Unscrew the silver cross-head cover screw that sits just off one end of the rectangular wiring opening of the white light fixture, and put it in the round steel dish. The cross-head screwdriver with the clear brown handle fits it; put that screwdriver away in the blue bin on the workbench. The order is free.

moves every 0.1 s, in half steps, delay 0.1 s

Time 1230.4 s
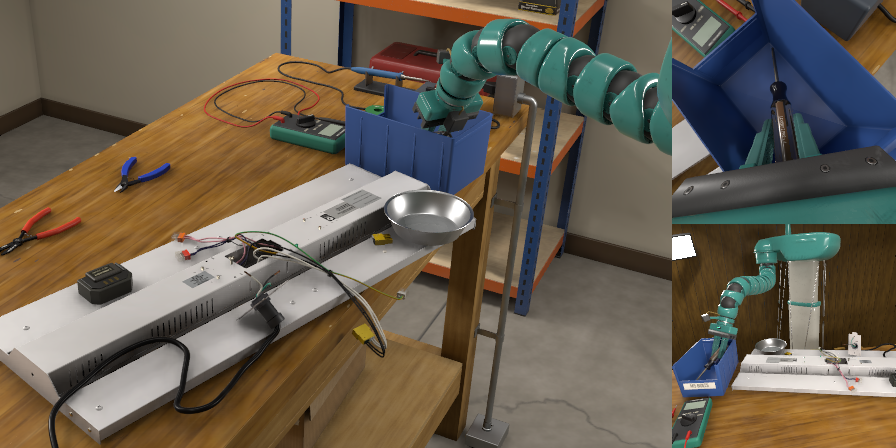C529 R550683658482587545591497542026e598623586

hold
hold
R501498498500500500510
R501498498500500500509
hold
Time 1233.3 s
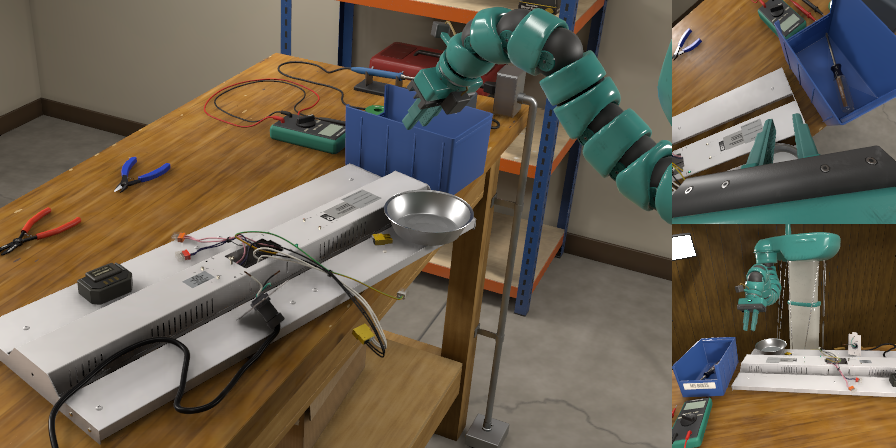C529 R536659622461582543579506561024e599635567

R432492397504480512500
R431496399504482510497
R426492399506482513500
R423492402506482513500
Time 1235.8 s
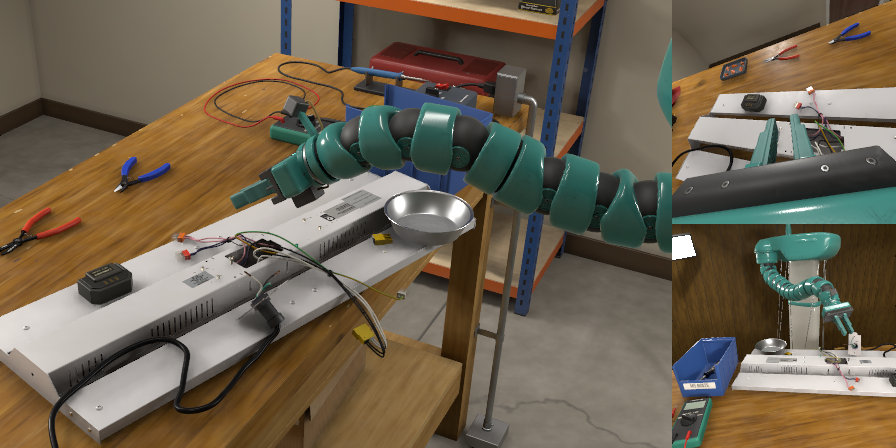C529 R470661556423557528541511590018e573636524

R503500499
R503512499e502518505
R503530499e501536503
R503544499e502548501
R501550496e501552498
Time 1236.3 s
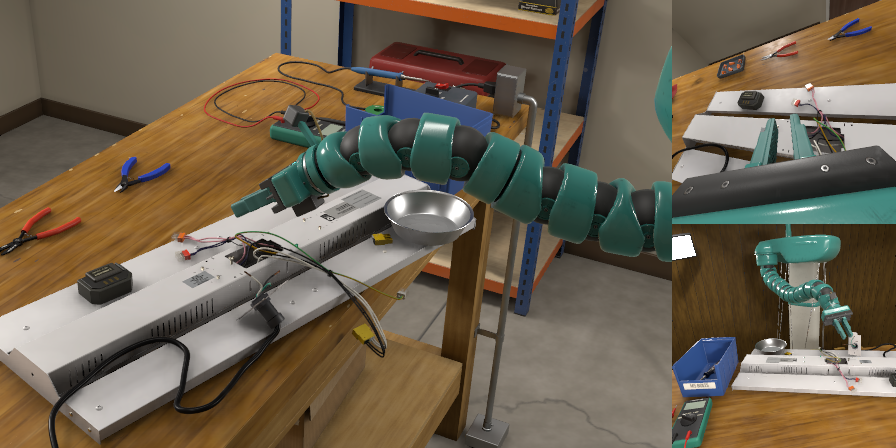C529 R470666556423557528541511590018e573640525

R501552496e502554501
R501548496e502552501
R503538499e500544500
R502522501e500528500
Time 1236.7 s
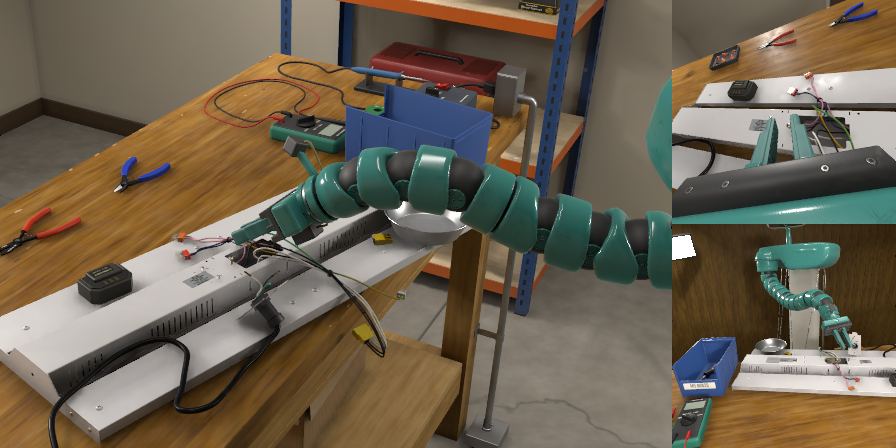C529 R470677555423557528541511590018e573651525

Re500508500
hold
R503498497
hold
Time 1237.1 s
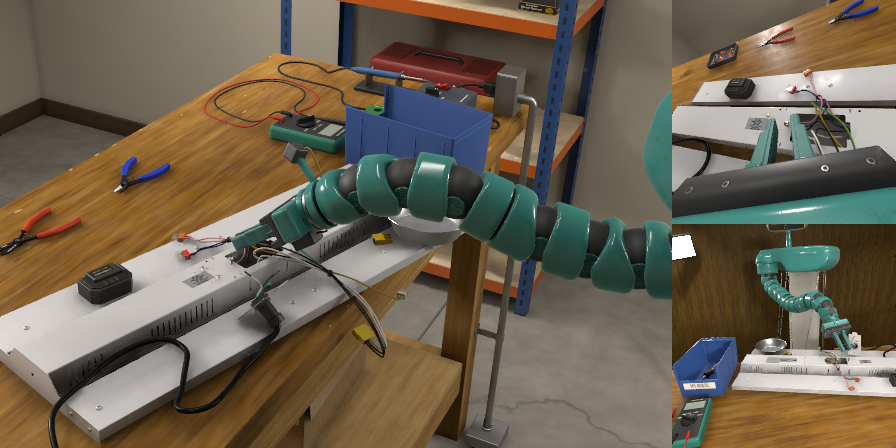C529 R470679556423557528541512590018e573654525

hold
R491512501
R481524505
R481526505
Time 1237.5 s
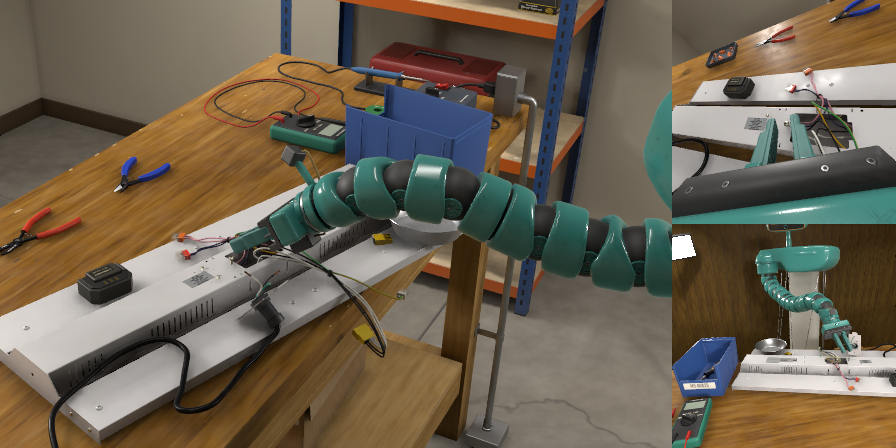C529 R468681556423557528541511590018e572654525

R485518505
R490516503
R494514500
R498504499
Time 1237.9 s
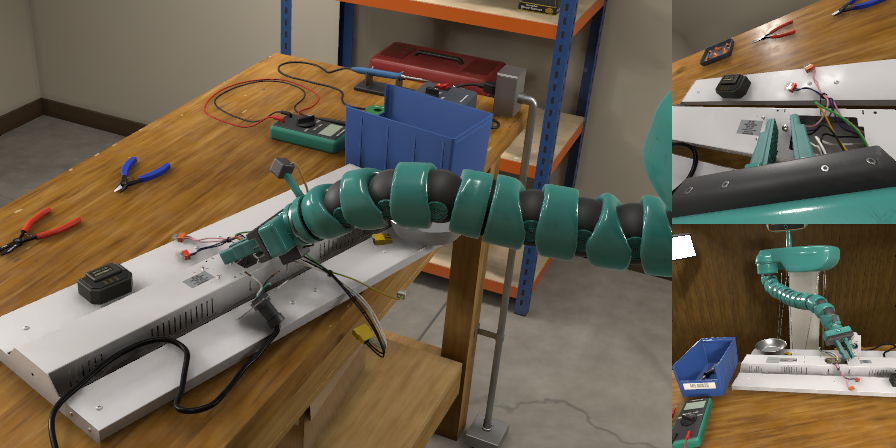C529 R465686557423557528541511590018e569649525

hold
hold
R501496498501500503482
hold
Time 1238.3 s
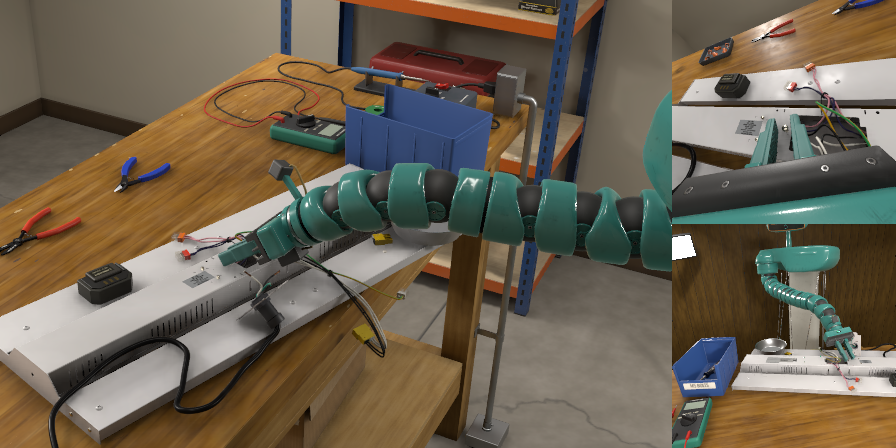C529 R465686557423557528541511590018e569647525

hold
hold
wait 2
R503494499
R503488499
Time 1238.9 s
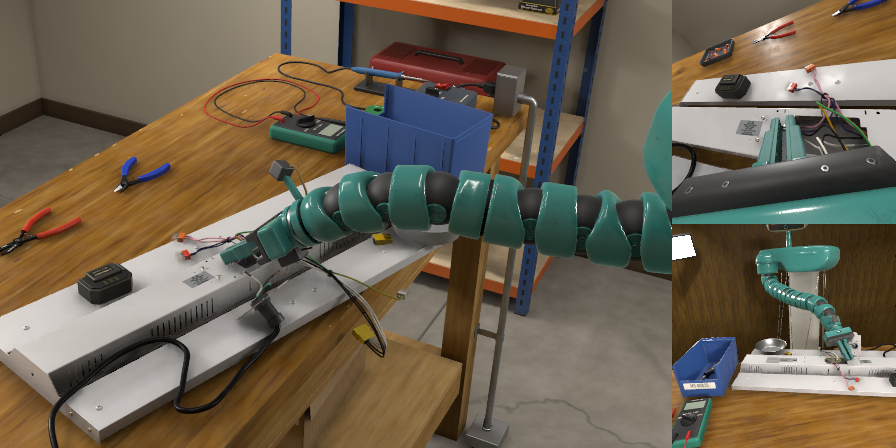C529 R465686557422556529541511590007e569648525

R504478500
R508470497
R513464494
R516456493
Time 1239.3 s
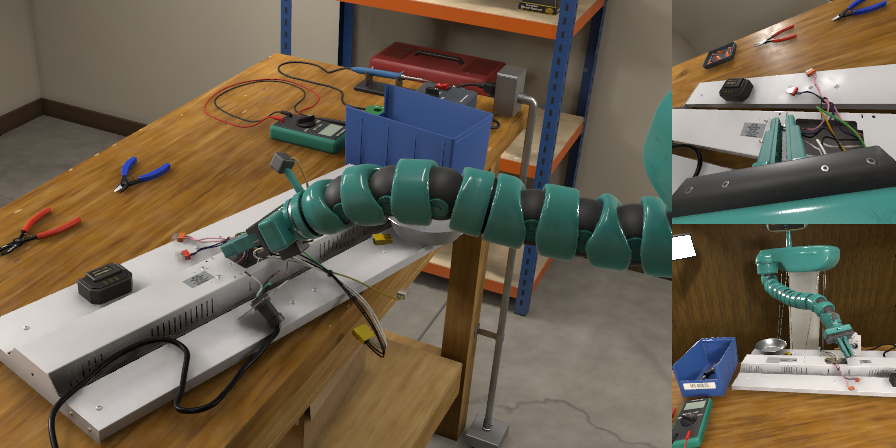C529 R465683557422556528541511590007e570649525

R517470496
R510484497
hold
hold
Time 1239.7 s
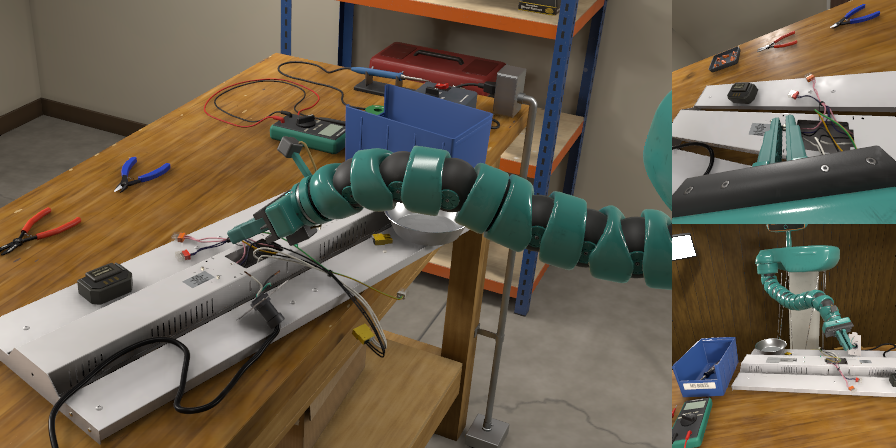C529 R468677556422556528541511590007e571651525

hold
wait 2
R501496498
hold
R501496498
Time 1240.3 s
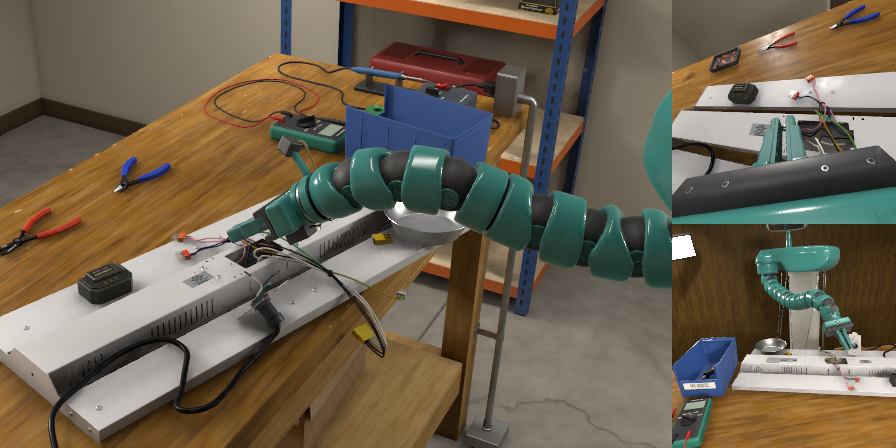C529 R467676556422556528541511590007e571650525

hold
hold
hold
R522486505497504497500
R547474512493508495500
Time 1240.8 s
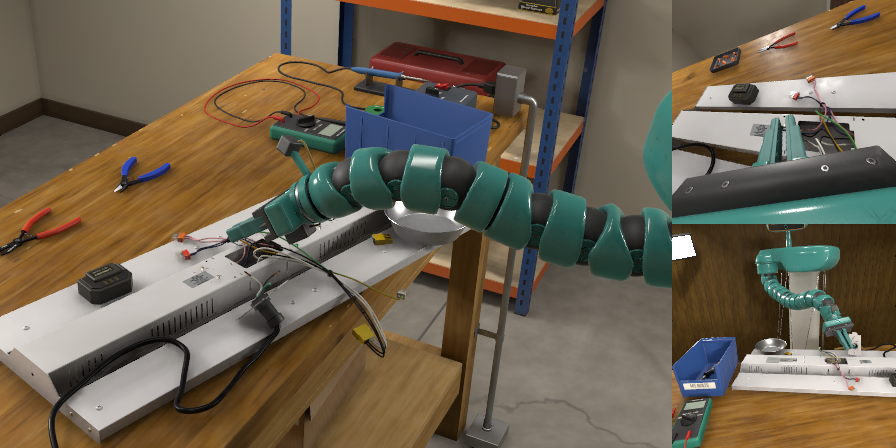C529 R467676556422556528541511590007e571650525

R571470527491510494500e530518512
R586474537492510493500
R599476544492510493500
R606484553492510493500
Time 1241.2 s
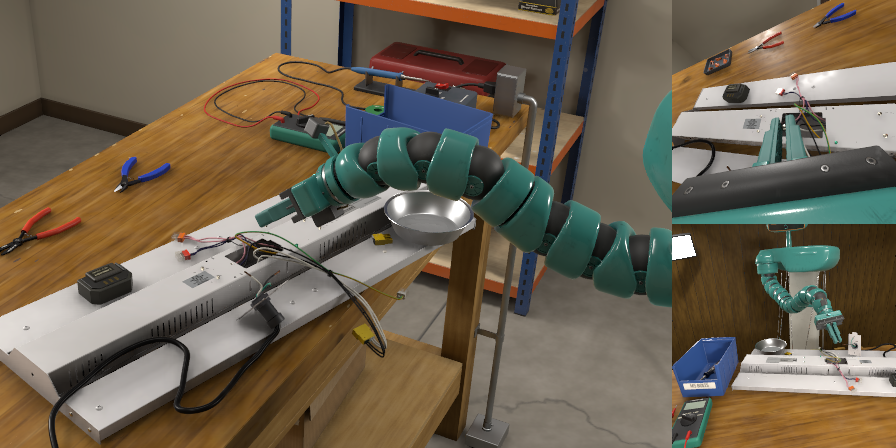C529 R480671561426560530547514587007e577654528

R609492557492510493500
R609498557492510493500
R608502559492508493500
R609506561493508491500
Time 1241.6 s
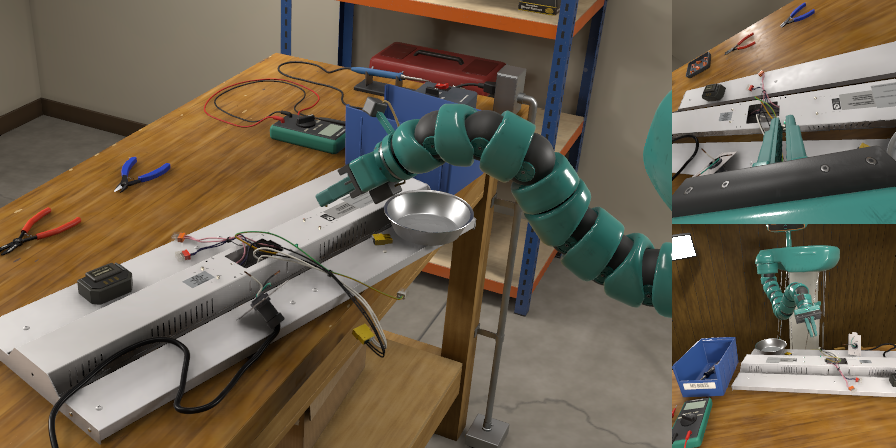C529 R503668572430564532554517582007e589661540

R608508563492510493500e575508582
R606510564494510493500
R606524564493512491500
R601530560490512492500
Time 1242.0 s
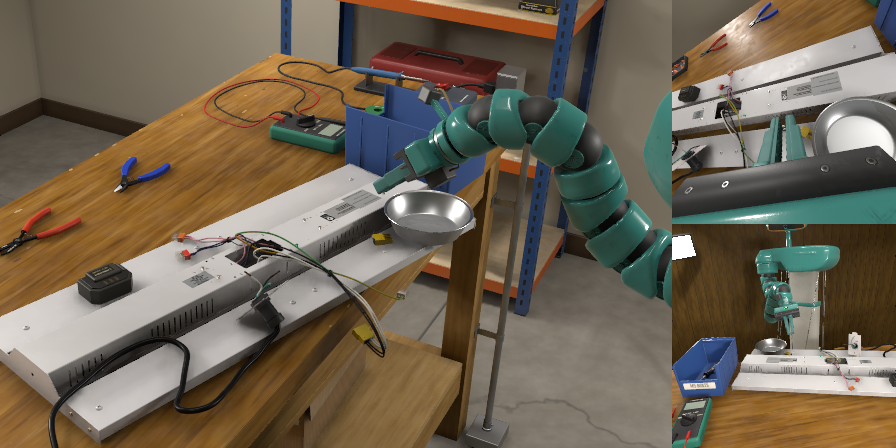C529 R525670585436569534560518578007e604664556

R583536551490514492500
R559538537492514493500
R533532520494510493500
Re547468538
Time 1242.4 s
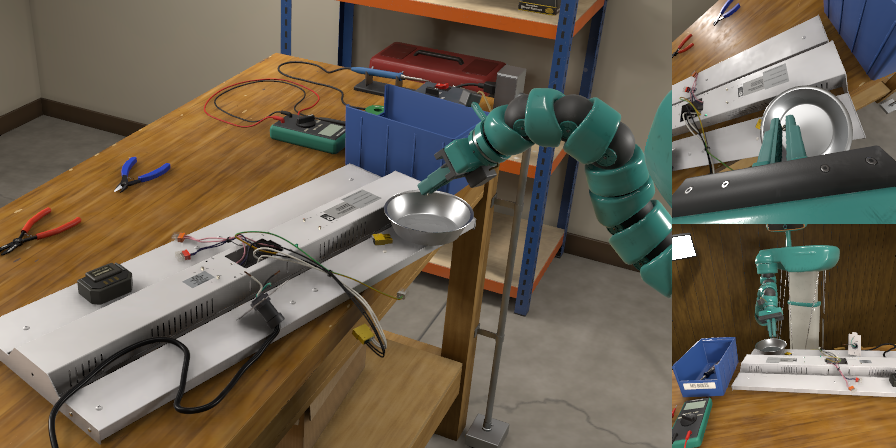C529 R542676596442574536568519571007e616668565

R502502501e559440541
Re547448528
hold
hold
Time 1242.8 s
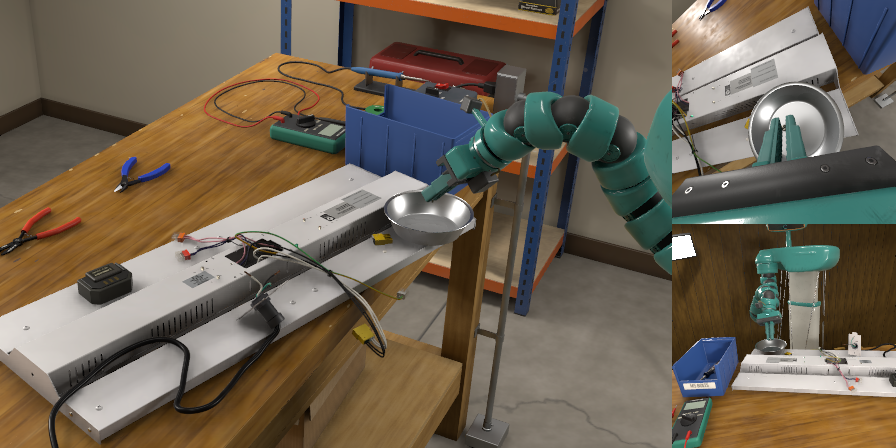C529 R544680597445575536570518569007e623663570

hold
hold
R501500498
R501500498
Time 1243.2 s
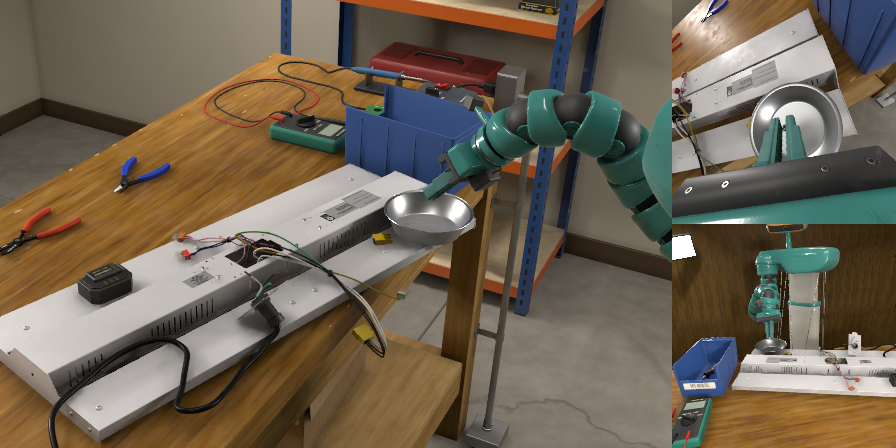C529 R544678597444575536570519569007e624661570

R498512499499500497500
R496530500
R496542500497500497500
R496542500498500495500
